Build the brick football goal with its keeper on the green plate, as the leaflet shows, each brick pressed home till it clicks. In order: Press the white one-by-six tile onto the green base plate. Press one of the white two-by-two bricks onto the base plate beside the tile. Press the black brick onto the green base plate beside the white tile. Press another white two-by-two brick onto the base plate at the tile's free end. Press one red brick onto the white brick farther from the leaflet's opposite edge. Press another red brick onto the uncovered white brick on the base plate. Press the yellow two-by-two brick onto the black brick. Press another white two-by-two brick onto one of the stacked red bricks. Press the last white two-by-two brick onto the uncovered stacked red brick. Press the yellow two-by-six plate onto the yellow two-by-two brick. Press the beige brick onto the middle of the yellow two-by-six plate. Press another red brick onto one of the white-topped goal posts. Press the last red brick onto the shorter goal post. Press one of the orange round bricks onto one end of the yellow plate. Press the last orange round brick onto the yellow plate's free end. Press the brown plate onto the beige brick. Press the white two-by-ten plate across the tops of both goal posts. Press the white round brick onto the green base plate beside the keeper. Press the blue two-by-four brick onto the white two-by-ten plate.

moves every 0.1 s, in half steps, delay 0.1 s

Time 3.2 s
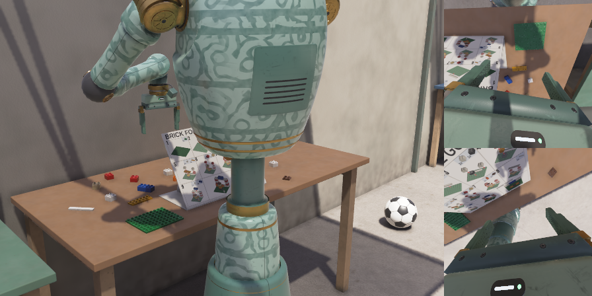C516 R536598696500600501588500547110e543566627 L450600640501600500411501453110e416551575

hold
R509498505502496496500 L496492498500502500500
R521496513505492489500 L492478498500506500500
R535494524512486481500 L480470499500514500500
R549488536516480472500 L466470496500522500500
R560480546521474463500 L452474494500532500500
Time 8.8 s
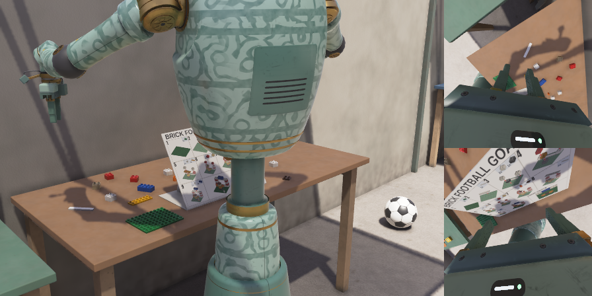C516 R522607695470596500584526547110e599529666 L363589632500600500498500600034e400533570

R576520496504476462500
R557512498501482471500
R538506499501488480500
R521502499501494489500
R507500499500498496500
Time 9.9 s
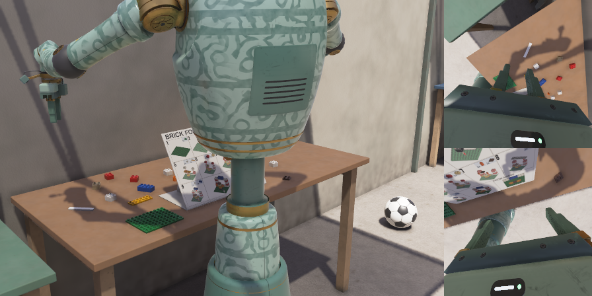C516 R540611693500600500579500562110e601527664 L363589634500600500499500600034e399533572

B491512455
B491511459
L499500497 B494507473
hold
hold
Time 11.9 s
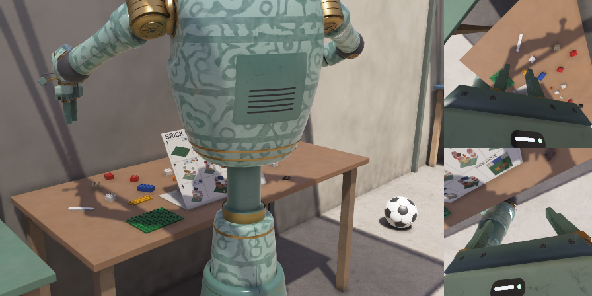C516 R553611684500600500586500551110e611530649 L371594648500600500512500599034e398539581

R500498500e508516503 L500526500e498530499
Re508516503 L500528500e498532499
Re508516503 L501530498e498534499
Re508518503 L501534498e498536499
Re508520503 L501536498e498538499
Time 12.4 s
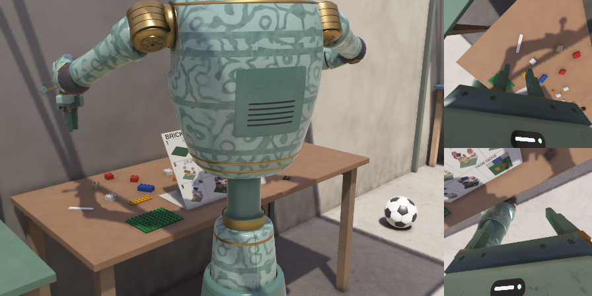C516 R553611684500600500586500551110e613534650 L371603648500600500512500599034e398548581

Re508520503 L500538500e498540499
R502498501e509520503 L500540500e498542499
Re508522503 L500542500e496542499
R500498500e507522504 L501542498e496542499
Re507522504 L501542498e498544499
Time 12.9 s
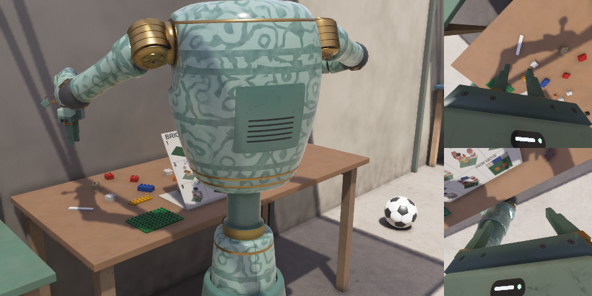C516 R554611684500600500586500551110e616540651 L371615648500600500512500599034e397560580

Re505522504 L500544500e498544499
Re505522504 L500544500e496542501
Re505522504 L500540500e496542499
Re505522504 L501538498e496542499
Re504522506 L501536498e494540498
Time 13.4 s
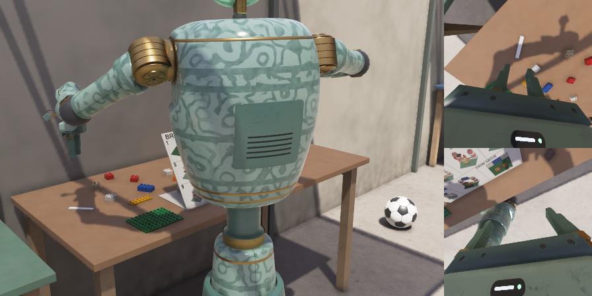C516 R553611684499600500586500551110e617545651 L371626648500600500512500599034e397569580

Re504522506 L500536500e494540500
Re504524506 L500538500e494540500
Re503524505 L500538500e494540498
Re503522505 L501536498e494540498
R500500500e503522505 L501536498e494538500
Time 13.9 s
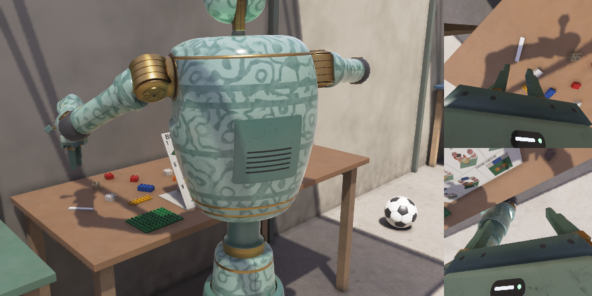C516 R553611684499600500586500551110e619552653 L371637648500600500512500599034e395583580

Re503520505 L500536500e492536499
Re502522507 L500536500e492538499
Re502524507 L500536500e492540499
Re502524507 L501534498e492540499
Re500522506 L501532498e491538497
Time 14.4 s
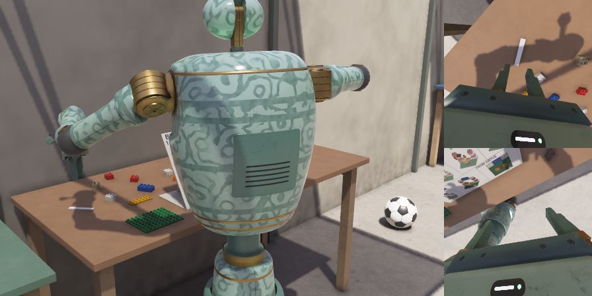C516 R553611684499600500586500551110e619557654 L371646648500600500512500599034e393591579

Re500522506 L500530500e490536499
R502500501e500520506 L500526500e490532499
Re500516506 L502524501e492526499
Re498514506 L501522498e494522498
Re498512506 L501518498e494518498
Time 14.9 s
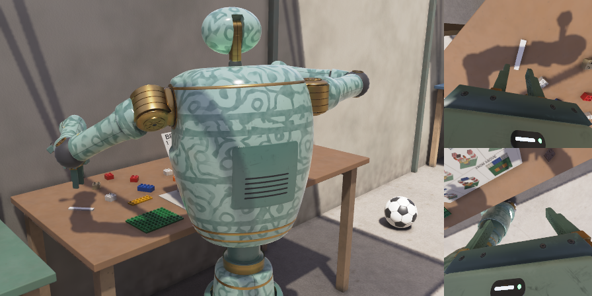C516 R554611684499600500586501551110e620563656 L371654648500600500512500599034e391601578

R501502498e499510504 L501516498e496514501
Re499508504 L500514500e496512501
L500510500e496508499
R500502500 Le496504499
L501502498
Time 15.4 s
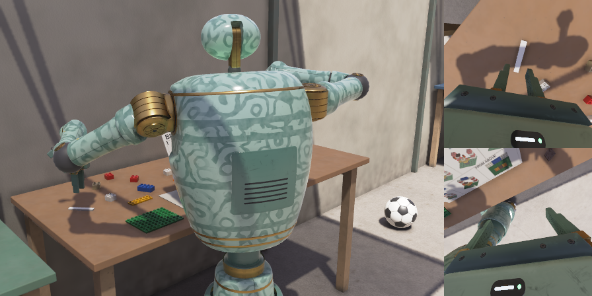C516 R554611684499600500586501551110e620566656 L371658648500600500512500599034e389604578

L501502498
hold
hold
L499518502
L499536504
L501542504500502500500
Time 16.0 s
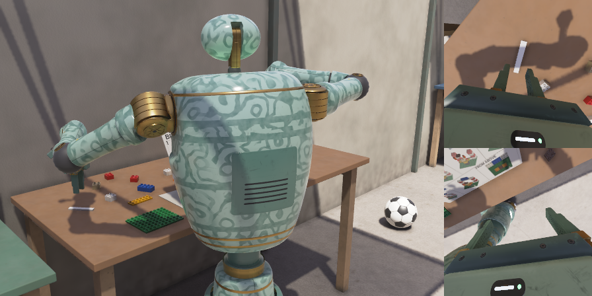C516 R554611684499600500586501551110e620566656 L371661648500600500512500599034e390606579

L501540504
L499540504
L499540502
L500536500
L502532501
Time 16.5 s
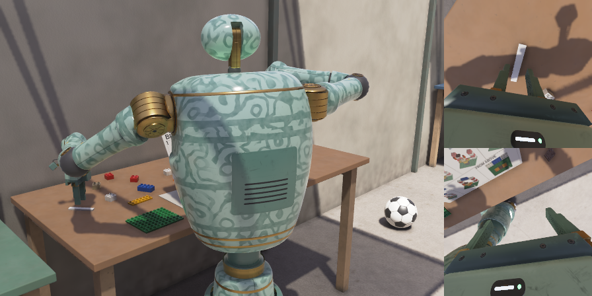C516 R554611684499600500586501551110e620566656 L370672649500600500513500599034e394610581

L502524501
L500516500
L500512500
L501510498
hold
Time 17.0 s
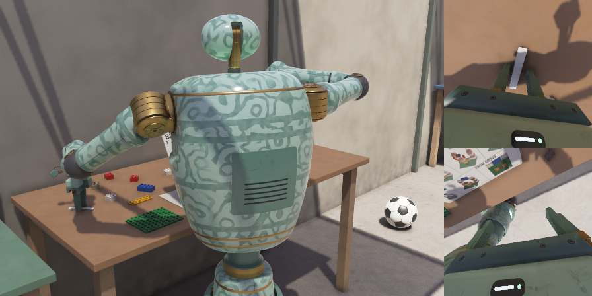C516 R554611684499600500586501551110e620566656 L370677650500600500513500599034e395611582

hold
hold
L501500498
L501496498
hold
R501498498
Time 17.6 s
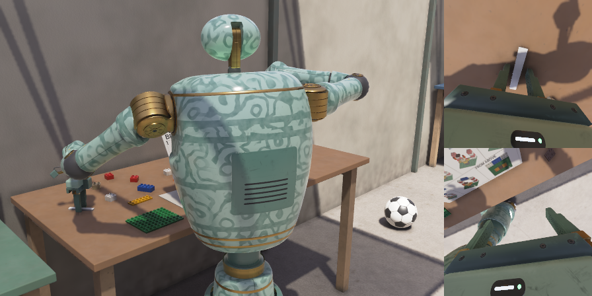C516 R554611684499600500586501551110e620566656 L371677649500600500513500599034e395611582

L500498500500500500474
hold
hold
hold
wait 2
L501484498
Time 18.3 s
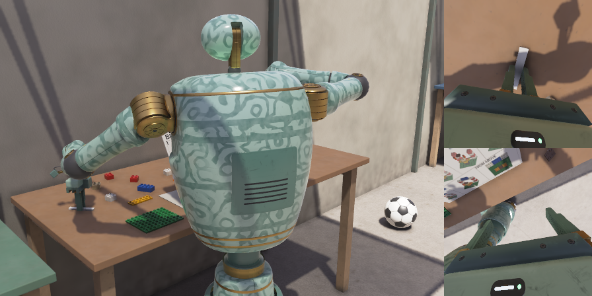C516 R554611684499600500586501551110e620566656 L370677649500600500513500599015e395611582

L505466497500498500500
L525460489500492500500
L546462482500486500500
L565468471500480500500
L579474467498474499500
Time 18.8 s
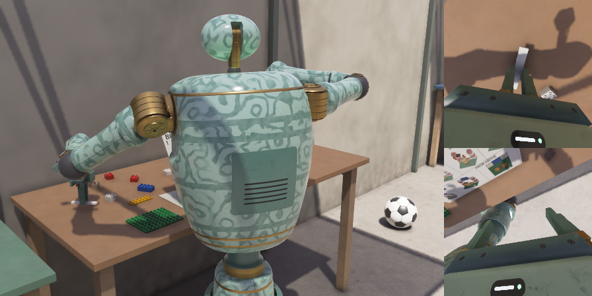C516 R554611684499600500586501551110e620566656 L377668647499600501505500600015e391609574

L586480464499472497500
L588486464499472497500
L589490462498472499500
L588492464498472499500
L588496464501472498500
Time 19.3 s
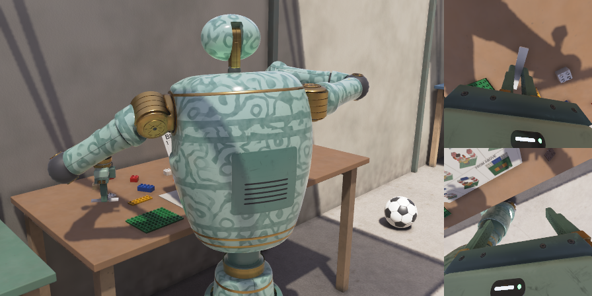C516 R554611684499600500586501551110e620566656 L401664637499600500479500598015e389608565

L588498464501472498500
L591500463498472499500
L590500465498472499500
L588502464501470498500e516522503
L588506464501470498500
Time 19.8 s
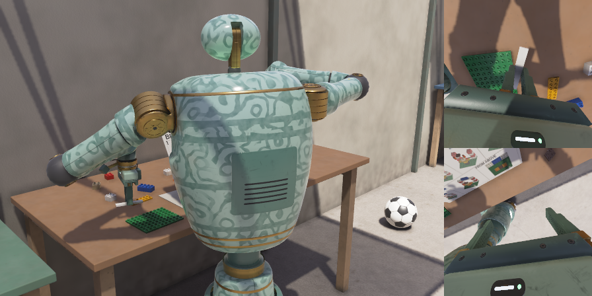C516 R554611684499600500586501551110e620566656 L423663628499600500456500590015e389610564

L588512464500472500500
L585514467500474500500
L573516472498476499500
L557520475498482499500
L537524483500488500500
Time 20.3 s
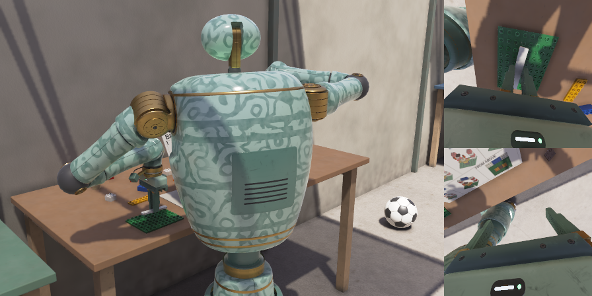C516 R554611684499600500586501551110e620566656 L447667619499600500433500574015e397619568

L520524492501494498500
L508518496501498498500
L503510499
L500504500
L500502500
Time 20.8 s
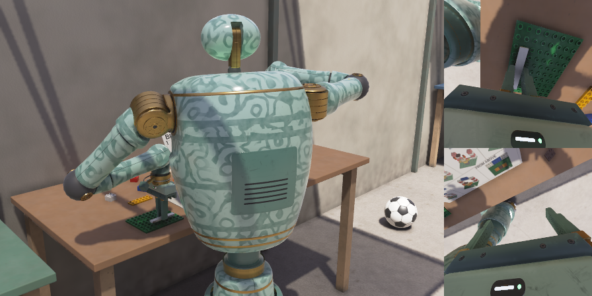C516 R554611684499600500586501551110e620566656 L451672617500600500430500572015e399622567

hold
hold
hold
L494502498
L492506497
L494506498
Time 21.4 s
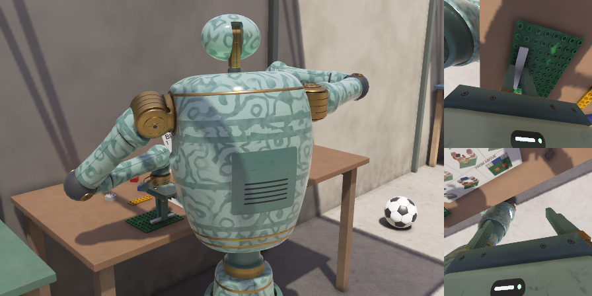C516 R554611684499600500586501551110e620566656 L450672617500600500430500572015e399621566

L498504499
hold
hold
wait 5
L501500498
L503502499
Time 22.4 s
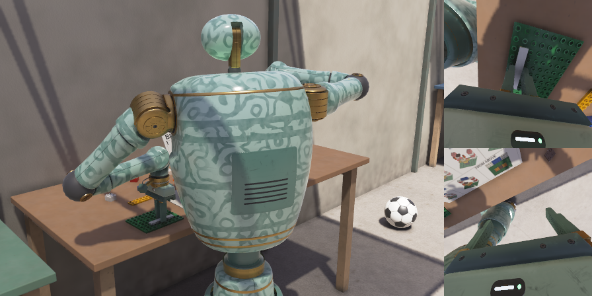C516 R554611684499600500586501551110e620566656 L450673617500600500430500572015e399622565

L503504499
L501506498
L498508499
L498508499
hold
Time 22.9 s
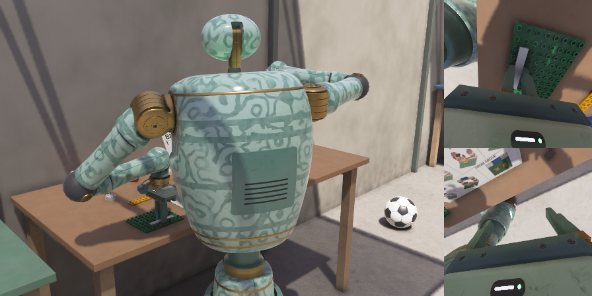C516 R554611684499600500586501551110e620566656 L450674617500600500430500572015e399622565

L498504499500500500510
L498504499499500502509
hold
L500500500500500500500
hold
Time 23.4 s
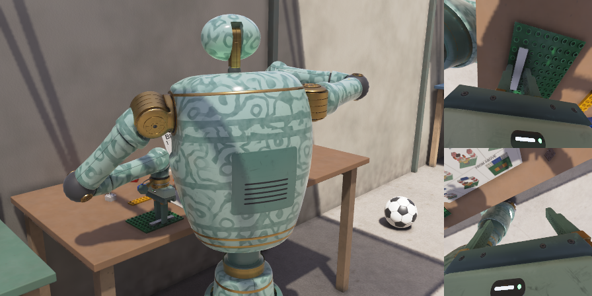C516 R554611684499600500586501551110e620566656 L450674617500600500430500572024e399622565

L500488500
L501480498500500500476
L501484498
hold
hold
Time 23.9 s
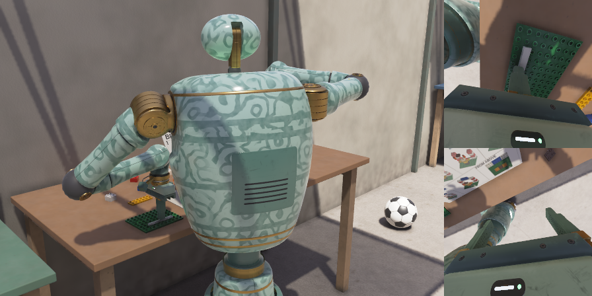C516 R554611684499600500586501551110e620566656 L450672617500600500430500572000e398621566

hold
L500504500
L500508500
L500514500
L500518500
L499522497e510514489
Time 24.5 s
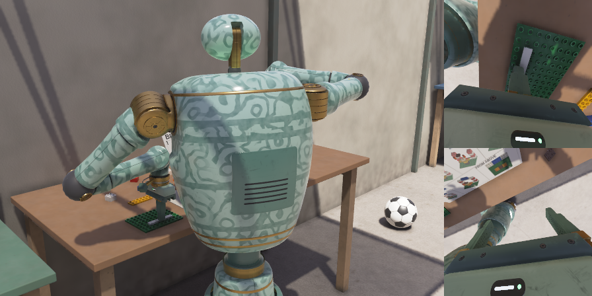C516 R554611684499600500586501551110e620566656 L450673617500600500430500572000e399621565

L499528497
hold
hold
L499530497
L499532497
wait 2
L499518497
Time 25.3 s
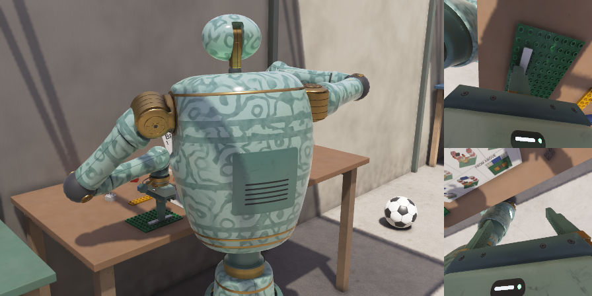C516 R554611684499600500586501551110e620566656 L450673617500600501430499572000e399622565

L499504497
L501496498
L500488500500500500534
L496480507
L490478511500502500500
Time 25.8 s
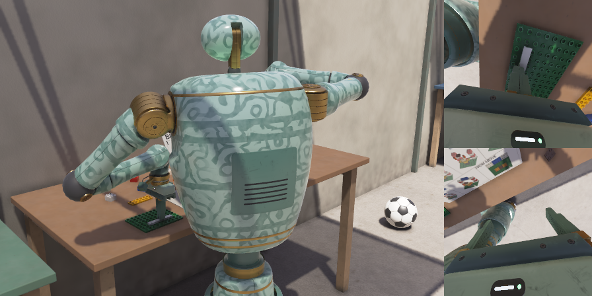C516 R554611684499600500586501551110e620566656 L450671617500600500430500572030e398621566

L492484510
L497492503
hold
hold
hold
L501504498
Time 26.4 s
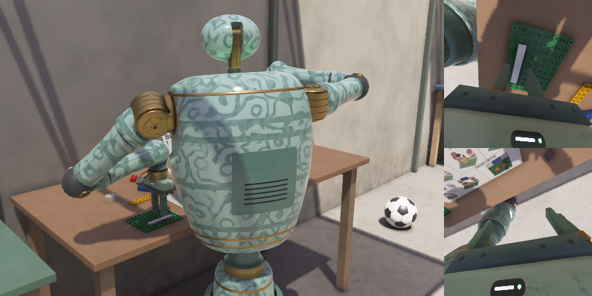C516 R554611684499600500586501551110e620566656 L449668619500600500431500572034e397620567

L499508497500498500500
L499516497
L498524499
L501522498
L500512500
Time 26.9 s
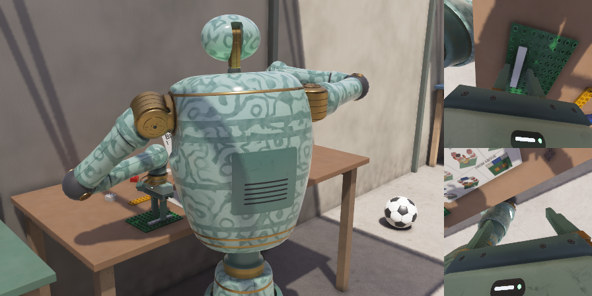C516 R554611684499600500586501551110e620566656 L448673618500600500430500572034e398621566

L500506500
L500504500
hold
hold
L501498498500500500474
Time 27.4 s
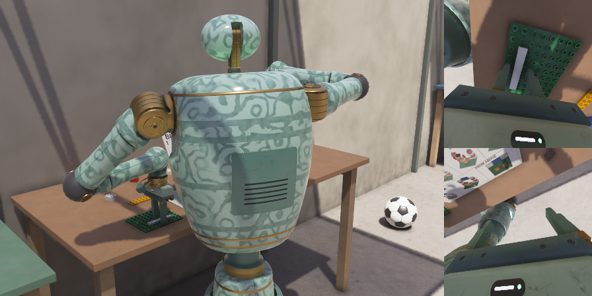C516 R554611684499600500586501551110e620566656 L448674618500600500430500572034e399622565

hold
L500500500
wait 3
L501498498
L501494498
L503494497
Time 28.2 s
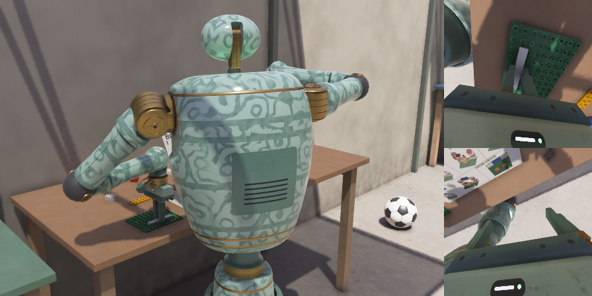C516 R554611684499600500586501551110e620566656 L448674618500600500430500572015e399622565

L506496496
hold
hold
hold
L501498498
L501498496
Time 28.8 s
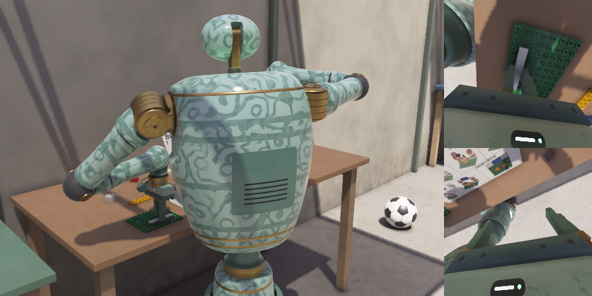C516 R554611684499600500586501551110e620566656 L449673618500600500430500572015e399622566

L501500496
L501502498
hold
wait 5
L500500500
L500502500
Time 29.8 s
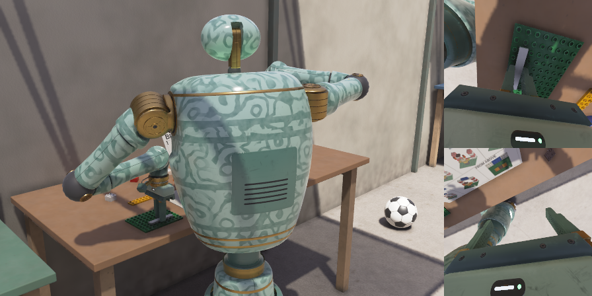C516 R554611684499600500586501551110e620566656 L449673617500600500430500572015e399622565

L500504500
L500506500
L500510500
L500512500
hold
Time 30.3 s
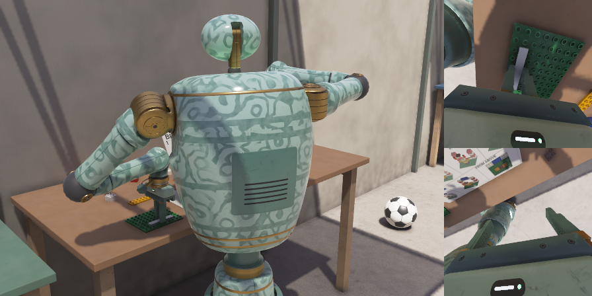C516 R554611684499600500586501551110e620566656 L449674618500600500430500572015e399622565

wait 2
L501504498
L501500498
L500498500
L498498499500500500511
hold
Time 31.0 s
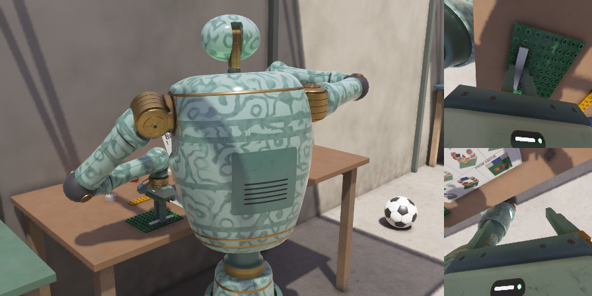C516 R554611684499600500586501551110e620566656 L449674617500600500430500572015e399622565

hold
hold
L500498500
L502488501
L502478501
L502484501
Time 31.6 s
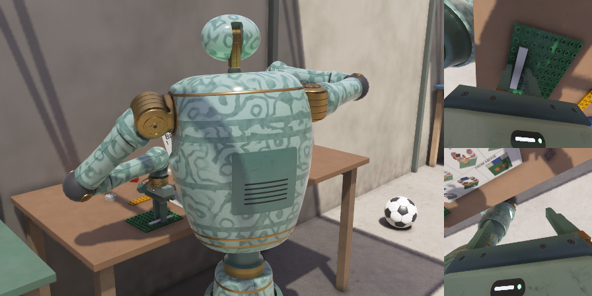C516 R554611684499600500586501551110e620566656 L449673618500600500430500572026e398621566

hold
hold
L501500498500500500474
hold
hold
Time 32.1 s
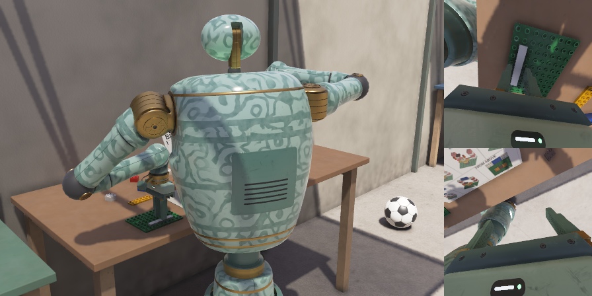C516 R554611684499600500586501551110e620566656 L450671618500600500430500572005e398621566

hold
L500500500
L500504500
L500510500
L500516500e510510491
